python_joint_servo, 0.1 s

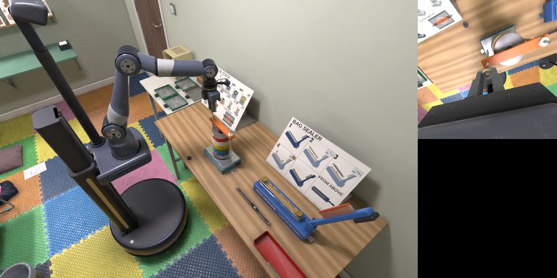R joints 22 33 68 0 79 -16, 521 -191 339, 0 -1 -100, -10 -99 1, 20. Torso joints 535. Base. Camera 47 -959 1051, 34 60 -72, 83 -55 -6
arm.servo_j([0.391, 0.572, 1.179, -0.004, 1.385, -0.286])
arm.gripper.move(0.020)
torso.move(0.535)
base.move(0.000, 0.000, 0.000)

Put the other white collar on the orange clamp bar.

arm.servo_j([0.392, 0.584, 1.197, -0.004, 1.354, -0.288])
arm.gripper.move(0.010)
